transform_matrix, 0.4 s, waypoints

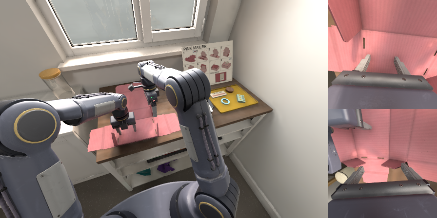R 523 -110 848, -19 1 -98, 98 2 -19, 110. L 469 48 775, 0 0 -100, -3 -100 0, 69. Base. Head -18 47. Camera 48 -25 1357, 65 -21 -73, -31 -95 0
right matrix: -0.016 0.982 -0.186 0.523 1.000 0.018 0.009 -0.110 0.012 -0.186 -0.983 0.848; gripper: 0.110
left matrix: 0.999 -0.032 -0.001 0.469 -0.032 -0.999 0.000 0.048 -0.001 0.000 -1.000 0.775; gripper: 0.069
base: 0.000 0.000 0.000
head: -0.314 0.819

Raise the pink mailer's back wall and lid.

right matrix: -0.041 0.994 -0.097 0.469 0.999 0.042 0.006 -0.111 0.010 -0.097 -0.995 0.851
left matrix: 1.000 -0.029 -0.004 0.469 -0.029 -1.000 0.007 0.049 -0.004 -0.007 -1.000 0.766; gripper: 0.070
head: -0.311 0.819
